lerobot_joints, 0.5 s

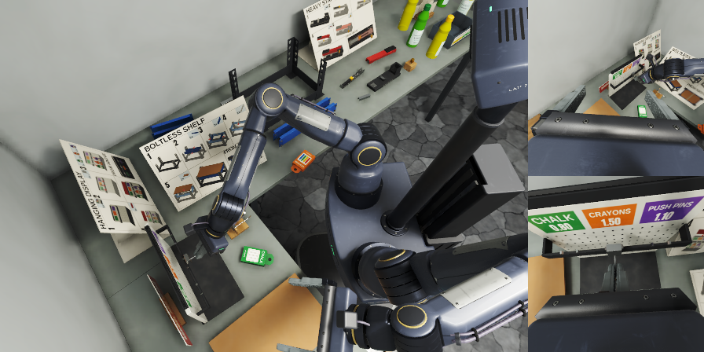R joints 3 61 46 88 89 -45 52, 601 56 193, 52 28 -81, 47 -88 -1, 3. L joints 20 -35 1 122 29 43 121, 357 279 477, 83 -25 -50, -29 -96 0, 110. Torso joints 575. Base. Camera 392 352 1149, -1 -50 -87, -100 8 -3
{"right_j1.pos": 3.4, "right_j2.pos": 61.3, "right_j3.pos": 46.0, "right_j4.pos": 87.7, "right_j5.pos": 89.0, "right_j6.pos": -44.9, "right_j7.pos": 52.2, "right_grip.pos": 2, "left_j1.pos": 19.7, "left_j2.pos": -35.3, "left_j3.pos": 1.0, "left_j4.pos": 121.9, "left_j5.pos": 29.4, "left_j6.pos": 43.3, "left_j7.pos": 121.2, "left_grip.pos": 100, "t1.pos": 574.6, "forward.pos": 0.0, "left.pos": 0.0, "turn_left.pos": 0.0}

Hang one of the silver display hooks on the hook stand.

{"right_j1.pos": 2.9, "right_j2.pos": 62.7, "right_j3.pos": 45.2, "right_j4.pos": 86.3, "right_j5.pos": 88.0, "right_j6.pos": -44.3, "right_j7.pos": 51.8, "right_grip.pos": 0, "left_j1.pos": 19.7, "left_j2.pos": -35.3, "left_j3.pos": 1.0, "left_j4.pos": 121.9, "left_j5.pos": 29.4, "left_j6.pos": 43.3, "left_j7.pos": 121.3, "left_grip.pos": 100, "t1.pos": 574.6, "forward.pos": 0.1, "left.pos": -0.1, "turn_left.pos": 0.0}
